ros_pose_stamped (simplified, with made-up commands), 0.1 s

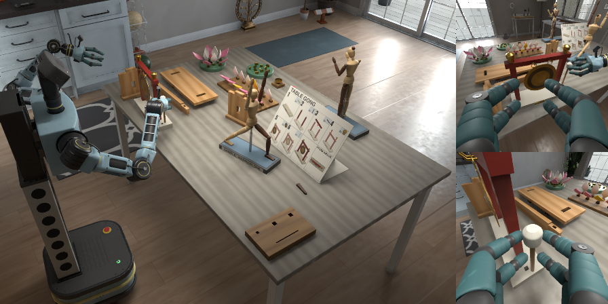R 550 152 170, 42 80 -43, 88 -47 0, 24, tips 19 -19 131, 19 21 131, -19 15 130, -19 -14 130. L 332 440 331, 89 -27 -38, -29 -96 0, 34, tips 18 25 131, 19 -25 131, -19 -25 131, -19 25 131. Base. Camera 20 -1583 1266, 36 70 -62, 89 -45 1
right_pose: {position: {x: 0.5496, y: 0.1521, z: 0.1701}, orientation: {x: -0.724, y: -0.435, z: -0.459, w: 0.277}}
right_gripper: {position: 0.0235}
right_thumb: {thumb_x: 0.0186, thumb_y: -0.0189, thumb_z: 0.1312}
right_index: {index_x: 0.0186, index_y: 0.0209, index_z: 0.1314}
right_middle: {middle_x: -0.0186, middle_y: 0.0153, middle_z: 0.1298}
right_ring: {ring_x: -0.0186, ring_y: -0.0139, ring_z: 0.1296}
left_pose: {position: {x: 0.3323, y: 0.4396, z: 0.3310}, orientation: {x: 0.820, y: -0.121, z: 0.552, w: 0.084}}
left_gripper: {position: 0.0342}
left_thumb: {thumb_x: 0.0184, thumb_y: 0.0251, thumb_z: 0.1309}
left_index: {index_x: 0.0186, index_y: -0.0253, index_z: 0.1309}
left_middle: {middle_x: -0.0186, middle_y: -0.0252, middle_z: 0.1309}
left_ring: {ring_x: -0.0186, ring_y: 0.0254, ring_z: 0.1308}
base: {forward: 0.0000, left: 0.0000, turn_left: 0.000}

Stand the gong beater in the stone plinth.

right_pose: {position: {x: 0.5499, y: 0.1603, z: 0.1670}, orientation: {x: -0.722, y: -0.434, z: -0.461, w: 0.278}}
right_gripper: {position: 0.0086}
right_thumb: {thumb_x: 0.0185, thumb_y: -0.0163, thumb_z: 0.1307}
right_index: {index_x: 0.0186, index_y: 0.0161, index_z: 0.1303}
right_middle: {middle_x: -0.0186, middle_y: 0.0182, middle_z: 0.1308}
right_ring: {ring_x: -0.0186, ring_y: -0.0169, ring_z: 0.1306}
left_pose: {position: {x: 0.3323, y: 0.4395, z: 0.3311}, orientation: {x: 0.820, y: -0.122, z: 0.553, w: 0.084}}
left_gripper: {position: 0.0346}
left_index: {index_x: 0.0186, index_y: -0.0252, index_z: 0.1309}
left_middle: {middle_x: -0.0186, middle_y: -0.0251, middle_z: 0.1309}
left_ring: {ring_x: -0.0186, ring_y: 0.0255, ring_z: 0.1307}
base: {forward: -0.0001, left: 0.0001, turn_left: 0.000}
